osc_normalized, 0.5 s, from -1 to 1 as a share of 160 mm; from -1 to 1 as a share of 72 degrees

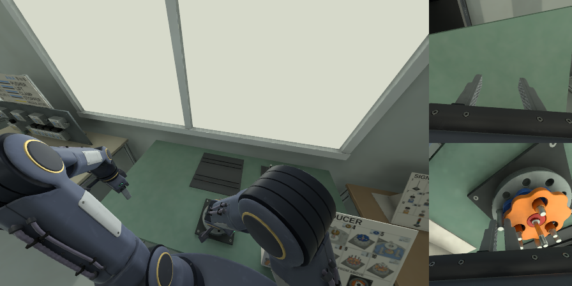R 306 35 79, 26 -14 -96, 50 87 1, 11. L 278 500 181, 0 0 -100, 26 97 0, 60. Base. Camera 53 24 762, 73 19 -65, 25 -97 0

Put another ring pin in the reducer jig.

[0.002, 0.005, 0.000, 0.000, 0.000, 0.000, 0.61, 0.000, 0.000, 0.000, 0.000, 0.000, 0.000, -0.08, 0.000, 0.000, 0.000]
